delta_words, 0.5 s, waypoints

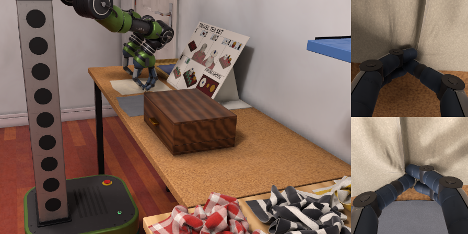R -116 462 1571, -1 100 7, 93 -1 36, 0, tips 0 -2 142, 12 4 147, -12 13 142. L -175 462 1742, 4 100 -6, -93 2 -36, 0, tips 0 -2 140, 12 1 145, -12 -10 142. Base. Camera 1263, 1 35 94, 100 -3 0

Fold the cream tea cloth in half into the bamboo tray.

R up 27 tipaway 2 tipright 5t500520487i500475487m500494498 L up 27 tipaway 2 tipright 5t500485491i500519489m500504498
